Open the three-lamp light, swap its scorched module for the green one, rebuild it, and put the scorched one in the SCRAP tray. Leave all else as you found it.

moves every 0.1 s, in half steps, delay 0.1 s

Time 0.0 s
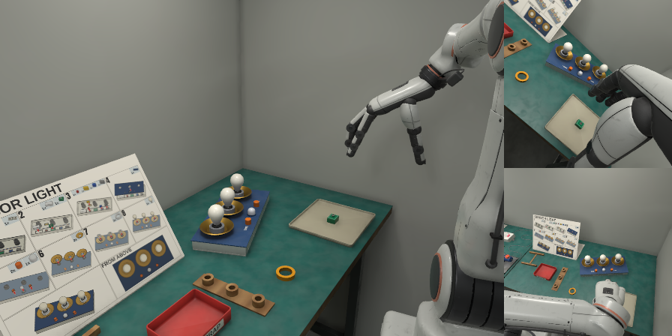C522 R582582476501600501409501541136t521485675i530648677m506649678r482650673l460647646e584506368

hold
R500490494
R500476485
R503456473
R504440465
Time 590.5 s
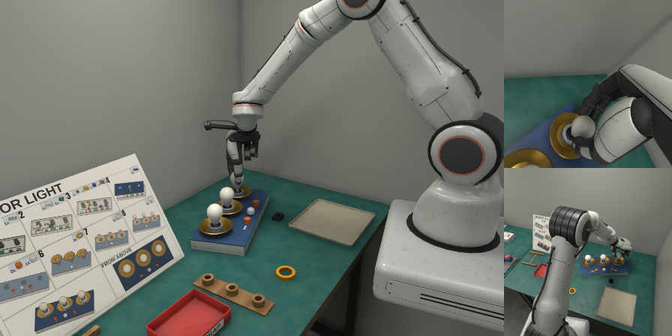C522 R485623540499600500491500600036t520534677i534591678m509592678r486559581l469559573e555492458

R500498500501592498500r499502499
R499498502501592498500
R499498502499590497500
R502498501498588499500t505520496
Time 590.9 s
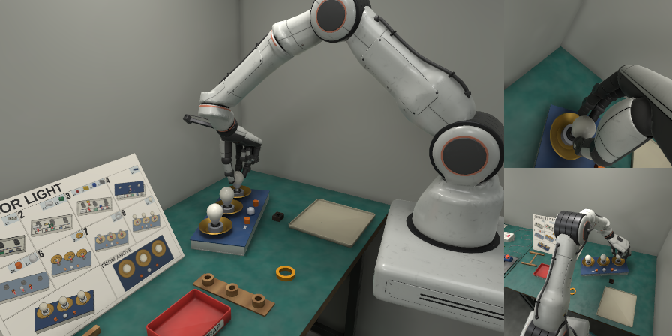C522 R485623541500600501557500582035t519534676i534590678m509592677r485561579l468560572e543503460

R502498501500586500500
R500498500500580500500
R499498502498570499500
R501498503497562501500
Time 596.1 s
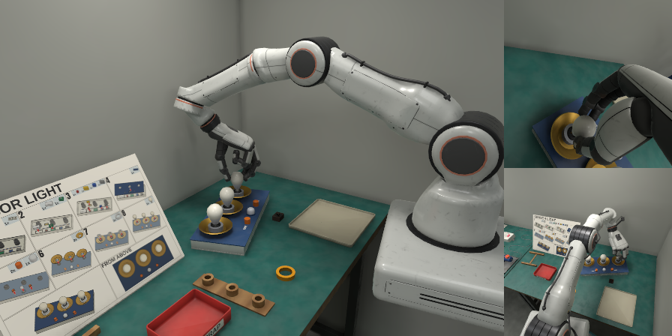C522 R485623541500600501598500519035t519536677i533592678m509594678r486561580l469559572e533527470

R502498501499534502500t501505499i500498499m500497499
Rt500499500i500500499m500499500
Rt500497500i500501500m500500499
R501500498500496500500t500496500i500502500m500501499
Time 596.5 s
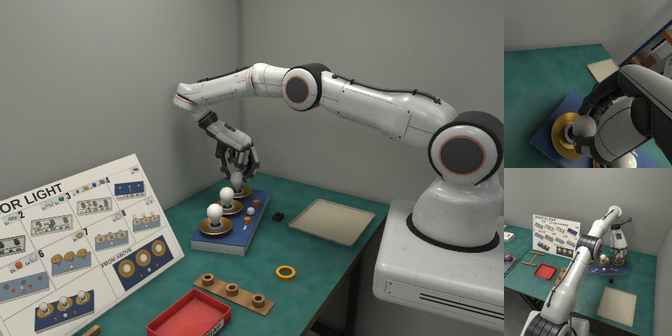C522 R485623541500600501600500493036t519537676i534593678m509596679r486561580l469559572e532540475

R501500498500474500500t500496500i500502500m500501499
R501498498500452500500t500495500i500507500m500505500r500499502l500499502
R502494496500442500500t501496500i500508500m500508500r500498506
R502496496500432500500m500506500r500498505l501497507
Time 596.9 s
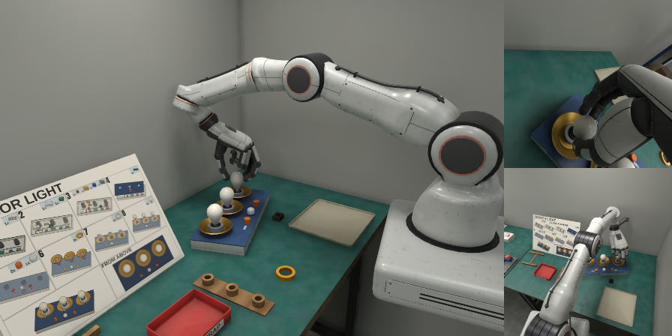C522 R485623541500600500599500512044t519532677i534596678m509598678r486560580l469559572e533531472

R501498498502422501500t502499500m500502499r500498509l501498504
R501496498502416501500m500499500l501498507
R502496496502412501500r500499507l501499506
R502496496502410501500r500500503l501499505
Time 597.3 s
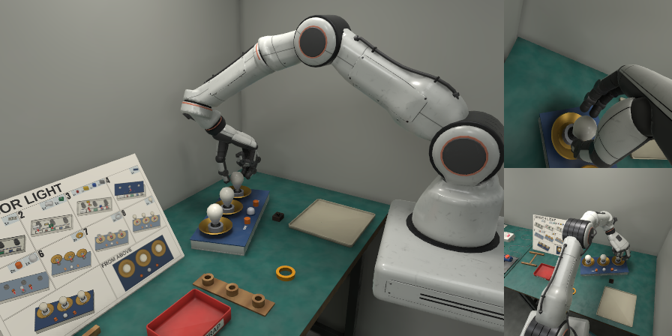C522 R485623541500600500577500564052t521530676i534603678m509604678r486557590l469556579e539511464

R502496496502410501500r500500502
R502496496502410501500l500500501
R502498496499410502500t500501500m500498500
R502498494499408502500t500505500i500496500m500494500
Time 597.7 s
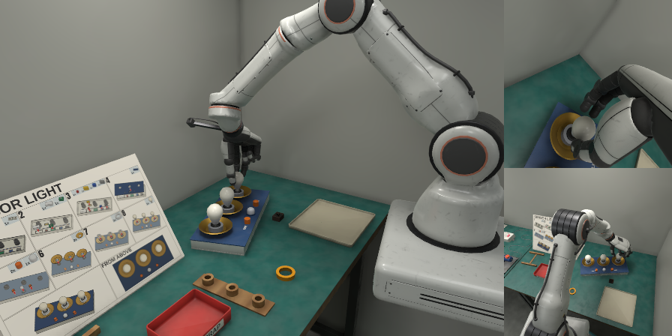C522 R485623540501600500519500598052t521530676i534603678m509603678r486557593l470555584e550496458

R504496495501412503500
R503496497501438503500t500504500i500496500m500494499
Rt500504500i500496500m500494500
R502498501499496502500i500496500m500495500
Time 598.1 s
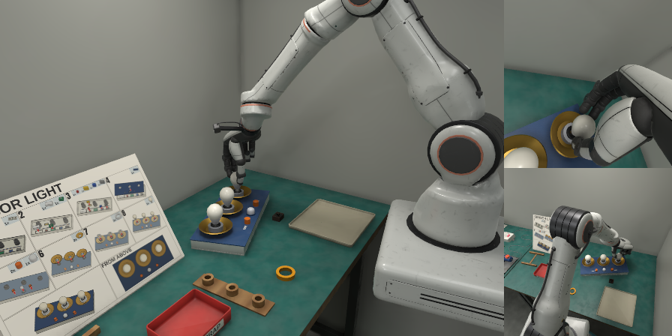C522 R485623539501600500459500591042t521534676i534599678m509597678r486557594l469555584e560490459

Rt500499500i500496500m499500500
Ri500496500
Ri500496501
Rt500502500i499500500m500499500
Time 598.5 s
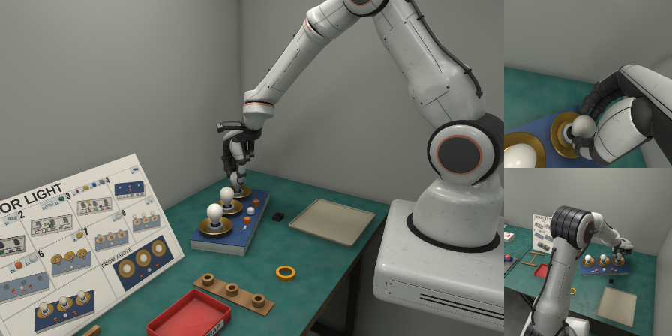C522 R485623540500600500457500590040t521533677i534594678m509595678r486557594l469555584e560489459

Rt501509499i499498499m500496499r500500498l501501499
Rt501511498i499497498m500495498r500500496l501501496
R502500496t500509498m500496499r500500496
Rt500510498i500495499m500496499r500500496l501501496
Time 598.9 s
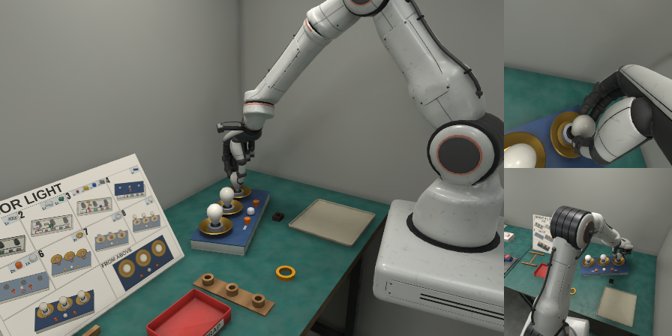C522 R485623540500600500457500590037t522536677i533594678m508594677r486557591l470556582e560489459

Rt501511498i499494499m500494499r500500496l501501497
Rm500494498r500501496l501501497
Rt501513497i499493498m500493497r500501496l500501497
R503500499500510500500t501515497i499492498m500492497r500501496l500501497
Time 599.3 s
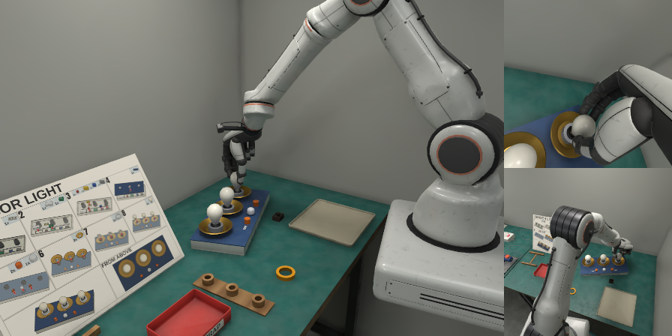C522 R485623539500600500457500590036t521536676i533594678m508594678r486558585l470558577e560489459

R502500501500544500500t501513497i499493498m500493498r499501496l500501497
R500500500500576500500t501515497i499492498m500492498r499501496l500501497
R500498500500590500500t501517496i499491498
R501498503501592498500t502518496m500491497r500502498l500501498
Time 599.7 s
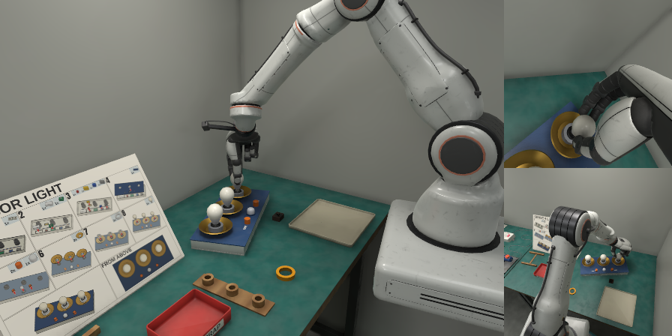C522 R485623540499600500496500600036t521536676i534593678m509593678r486559581l469559573e556492458

R501500503501592498500
R502500501501590498500t502519495r500502499
R502500501501592498500
R501500503499590497500
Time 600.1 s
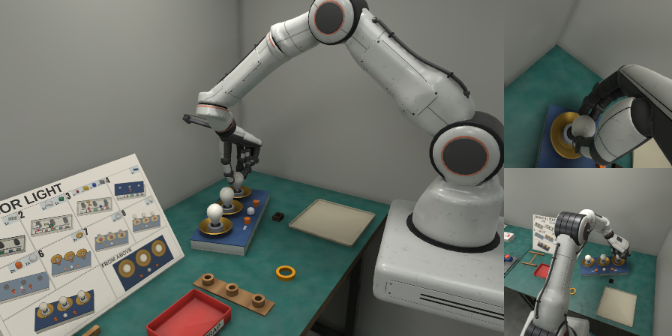C522 R485623540499600501561500580035t521536676i534592678m509593678r486560580l469560572e544502460

R500500500498586499500
R502498501498580499500
R502498501498570499500
R502500501499564502500
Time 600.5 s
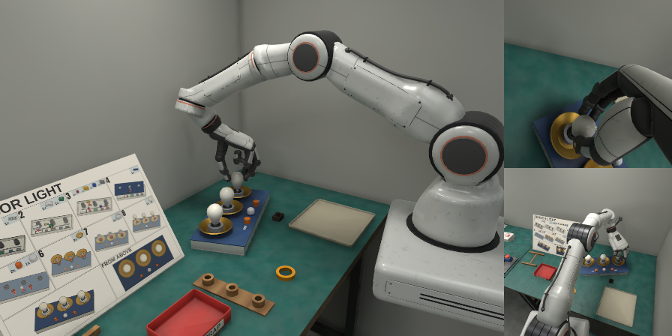C522 R485623540501600501598499522035t520536676i534593678m509593678r486561579l469560572e533527470

R502498501499556502500t503516496i499493498m500492497
R502498501499538502500t501506499i500497499m500497499
R500500500499516502500t500499500i500501500m500501500
hold
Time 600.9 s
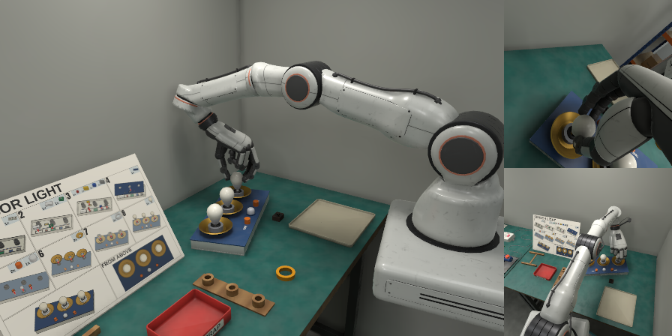C522 R485623540500600501600500493037t520536676i534594678m509594678r486561579l469560572e532538474

R502498501500498500500t500498500i500501500m500501500
R502498501500478500500t500497500i500502500m500501500
R502498501500456500500t500495500i500505500m500505500r500500501l500500501
R501496498499444502500t501494500i500508500m500508500r500496504l500499502
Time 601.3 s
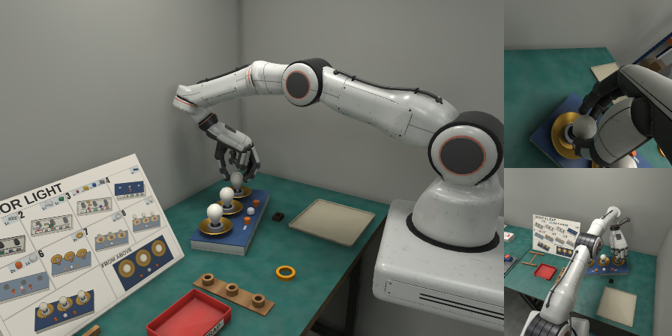C522 R485624541500600500600500504042t520533676i534596678m509597678r486561579l469560572e532537474

R499496497500434500500t501497500m500508499r500497509l501497507
R501496498502424501500m500503500r500499506l502495507
R501496498502416501500r500500504l501498507
R501496498502412501500r500500503
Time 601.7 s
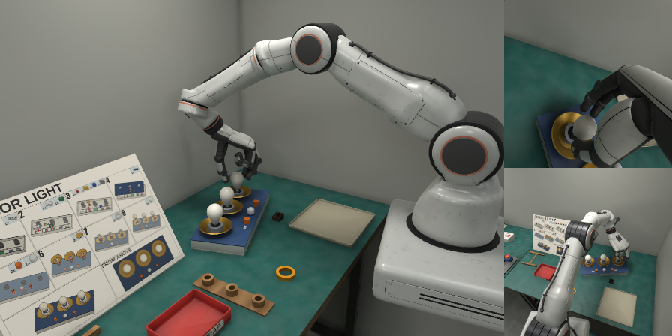C522 R485624541500600500579500561053t521529676i534603678m509604678r486558588l470555580e538512464

R501496498502410501500l500501504
R502496496502410501500r500500503
R502496496502410501500r500500503
R502496496502410501500r500500503l501499501
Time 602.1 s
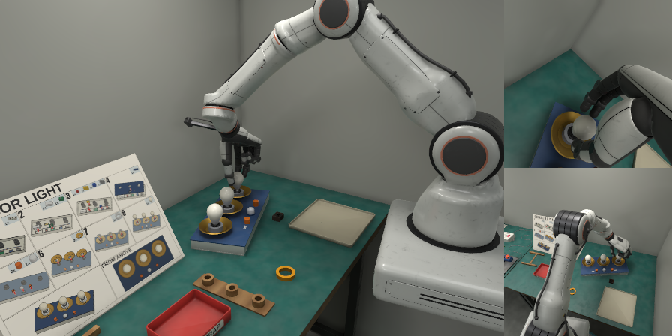C522 R485624540501600500531500595053t521529676i534603678m509604678r486558591l469556584e546500459

R503496497499408502500t500504500i499495500m500495500
R503496497499408502500
R503496499501430503500t500504500i500495500m500495500
R504496500501468503500t500503500i500495500m500495500
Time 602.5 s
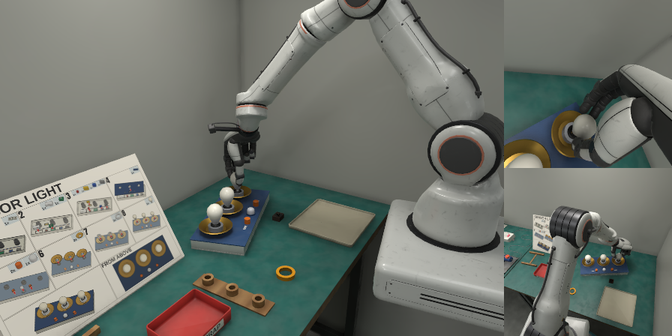C522 R485624539501600500464500593045t521533676i533599678m509599678r486557593l470555585e558491458

Rt500503500i500495500m500495500
R500496500499500502500t500503500i500495500m500499500
Rt500503500i500500499
Rt500499500i500499500m500498499
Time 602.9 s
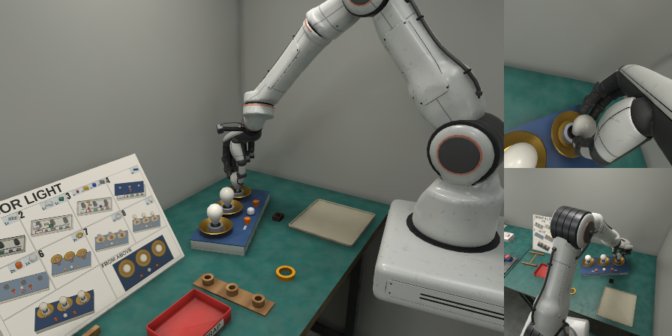C522 R485624539500600500457500590039t521535676i534594678m509597679r486557593l470555585e560490459

Rt501506499i499496499m500494498r500500499l500501499
Rt501513497i499492498m500491497r500500496l500500496
Rt502518496i499490498m500490497l501500496
Ri499491498r500500496l501501496
Rm499490497r500500496l501501496
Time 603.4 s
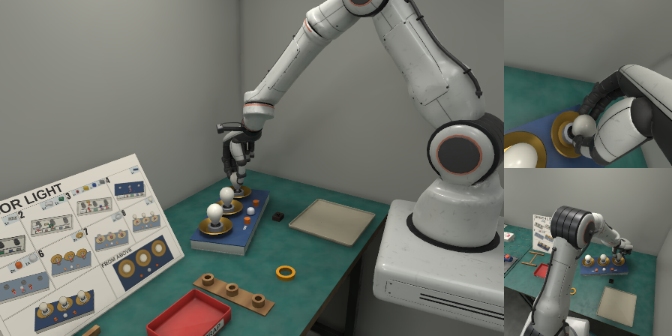C522 R485624539500600500457500590036t521537676i534593678m509595678r486557590l470555581e560490459

Rt501517496r500500496
Rr499501496l500501497
Rr499501496l500501497
R502496501500506500500
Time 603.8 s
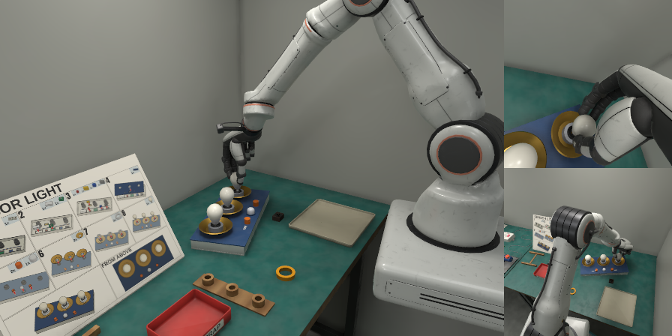C522 R485623539500600500457500590035t521537676i534592678m508595678r486558585l470557577e560490459

R502496501500538500500r500501497l500501497
R500498500500572500500
R499498502502588501500
R501496503503590499500r500502498l500501499
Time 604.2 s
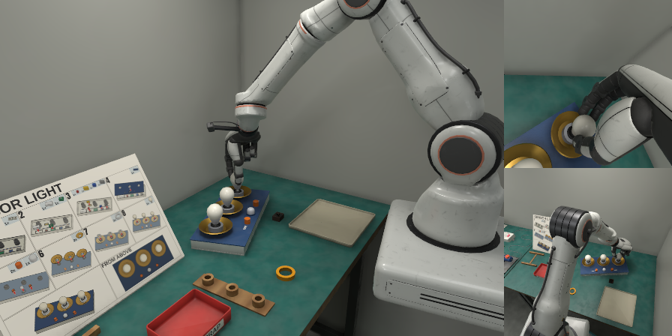C522 R484624540500600499484501599035t521537676i534592678m508594678r486559581l469558574e556491458

R501496503501592498500
R501498503499592497500
R502498501499590497500
R502496501499590497500
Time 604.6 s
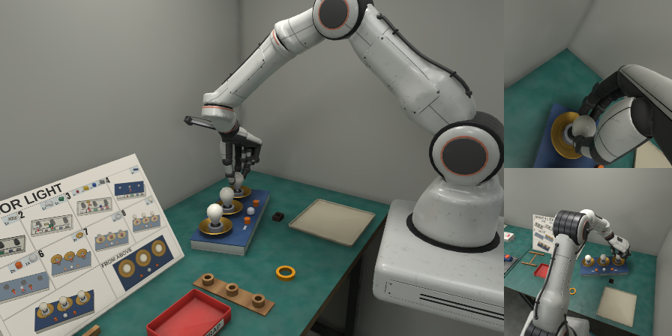C522 R485624540499600500558500582035t520537676i534591678m508594678r486560580l469559573e542506461

R502498501498588499500
R502498501500584500500
R502498501500576500500
R502496501497564501500
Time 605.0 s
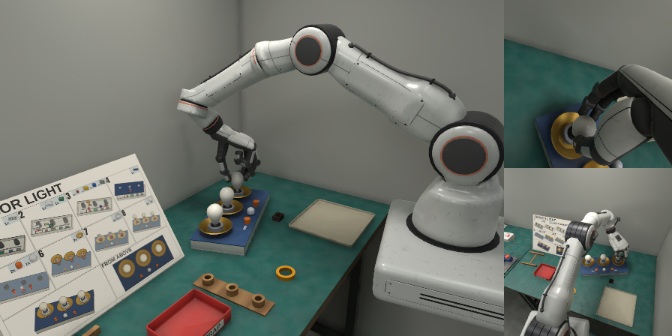C522 R485624541500600501593500536035t520537676i534592678m508594678r486560580l469559572e535521468

R502496501497558501500t503516496i499493498m501492497r499501499
R500498500497540501500t501507499i499497500m500496499
R500498500499516502500t500499500i499500500m499500500r500499500
Rt500498500i500501500m499500500r501499500
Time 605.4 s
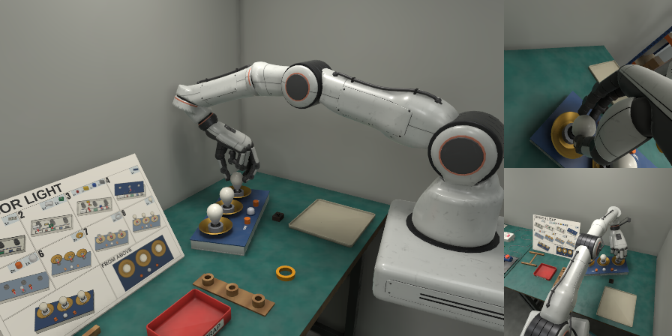C522 R485624541500600500600500495035t520538676i534592678m509595678r486561579l469559572e532539474

Rt500497500i500501499m500501499
R502500501500482500500t500497500i500501499m501501499
R502500501500458500500t500496500i500503500m500503500
R501496498500444500500t501494500i500509500m501507500r499499506l501498505
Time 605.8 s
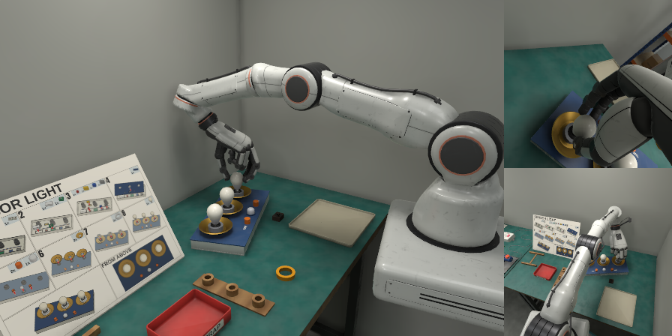C522 R485624541500600500600500498040t520535676i534594678m508597678r487560580l469559572e532538474

R500496496500434500500t501496500r499499505l500498504
R502496496502424501500m501503499r500498509l501497508
R501494498502418501500l500499505
R501494498502414501500r500499506l500500504
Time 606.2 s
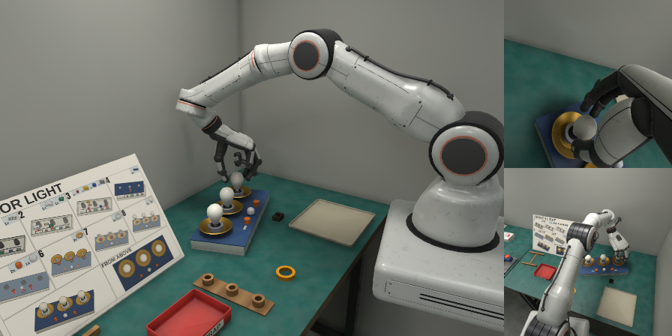C522 R485624541500600500588500547052t521530676i534603678m509604678r486558586l469557578e536518466

R501496498502410501500l501500502
R502498496502410501500r500500503l501500502
R502498496502410501500l501500502
R503496497502408501500r500500502l500500502
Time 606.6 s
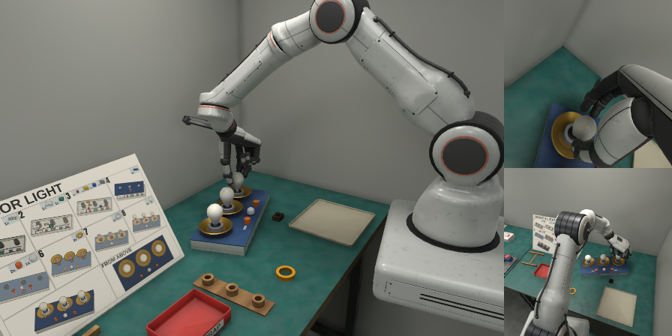C522 R484624540500600500540500591053t521530676i534603678m509603677r486557592l470556583e546500459

R503496497500410500500t501504500i500496500m500496500l500499502
R503498497499410502500
R503498499501428503500t500504500m500496500
R504496500501462503500t500503500i500496500m500496500
